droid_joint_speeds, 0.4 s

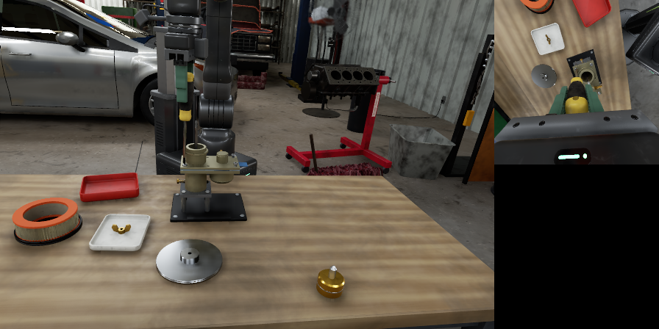R joints 47 18 73 0 89 100, 318 -369 290, 0 0 -100, -54 84 0, 32. Torso joints 386. Base. Camera 862 -846 439, -56 73 -39, 77 63 7

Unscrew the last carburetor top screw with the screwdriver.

[0.01, -0.01, 0.00, 0.00, 0.00, -2.21, 0.80, 0.000, 0.000, 0.000, 0.000]
